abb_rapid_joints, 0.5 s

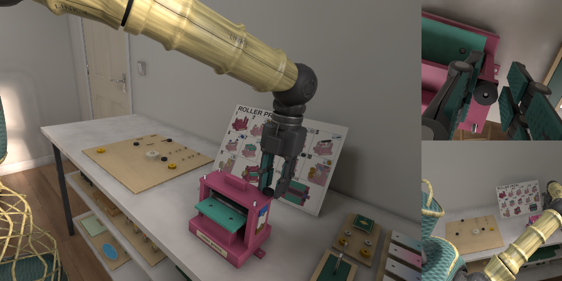R joints 117 35 34 61 -49 -71 -23, 932 -465 171, -1 0 -100, 51 -86 -1, 29. Torso joints 617. Base. Camera 636 -856 442, 30 89 -35, 95 -29 7
MoveAbsJ [117.2,34.7,34.3,61.0,-49.2,-71.2,-22.7], vmax, fine, tool0;
g_MoveTo 29.3;
Set_torso [616.9];
Set_base [0.0,0.0,0.0];

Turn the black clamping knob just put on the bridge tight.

MoveAbsJ [119.3,36.5,32.8,64.9,-50.1,-69.5,-21.6], vmax, fine, tool0;
g_MoveTo 13.6;
Set_base [0.4,0.0,0.1];
